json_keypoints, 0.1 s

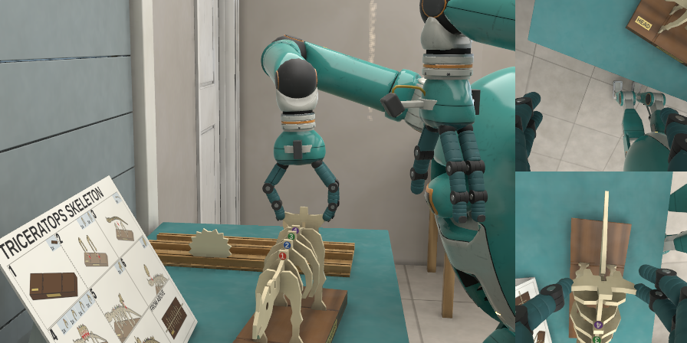R 400 -69 193, -5 3 -100, -95 30 6, 68, tips 0 -39 145, 12 49 147, -12 44 147. L 312 297 299, -1 -1 -100, 0 -100 1, 126, tips 0 75 145, 12 -74 147, -12 -74 147. Base. Camera 689 1082 485, -18 -97 -18, -98 18 0
{"right": {"points": [405.9, -72.6, 313.0, 442.0, -82.0, 190.7, 357.8, -55.9, 195.7], "thumb": [0.0, -38.8, 144.8], "index": [11.5, 49.4, 147.1], "middle": [-11.5, 43.7, 147.2]}, "left": {"points": [312.8, 298.2, 419.0, 312.1, 224.1, 299.6, 311.9, 370.2, 298.4], "thumb": [0.0, 75.1, 145.4], "index": [11.5, -74.1, 146.5], "middle": [-11.5, -74.1, 146.5]}, "base": [0.0, 0.0, 0.000]}

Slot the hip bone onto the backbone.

{"right": {"points": [405.9, -72.5, 300.8, 435.0, -79.8, 178.9, 364.9, -58.0, 183.0], "thumb": [0.0, -24.8, 142.3], "index": [11.5, 49.8, 147.1], "middle": [-11.5, 23.7, 144.6]}, "left": {"points": [312.8, 298.0, 419.0, 312.0, 224.0, 299.7, 311.9, 370.1, 298.4]}, "base": [-0.1, 0.1, 0.000]}
